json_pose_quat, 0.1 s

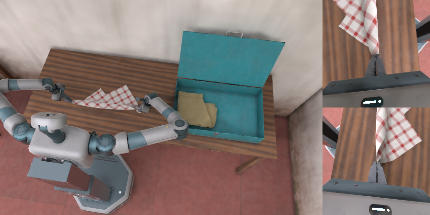R 481 -325 882, 2 40 -91, 100 -4 0, 2. L 479 228 882, 2 -31 -95, -100 -4 0, 4. Base. Camera -274 -590 2601, 42 5 -91, 14 -99 1
{"right": {"position": [0.481, -0.325, 0.882], "rotation": [0.143, -0.704, -0.680, -0.150], "gripper": 0.002}, "left": {"position": [0.479, 0.228, 0.882], "rotation": [0.107, 0.713, -0.684, 0.113], "gripper": 0.004}, "base": [0.000, 0.000, 0.000]}

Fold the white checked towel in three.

{"right": {"position": [0.454, -0.324, 0.857], "rotation": [0.143, -0.703, -0.680, -0.149], "gripper": 0.001}, "left": {"position": [0.452, 0.228, 0.856], "rotation": [0.107, 0.713, -0.684, 0.112], "gripper": 0.006}}
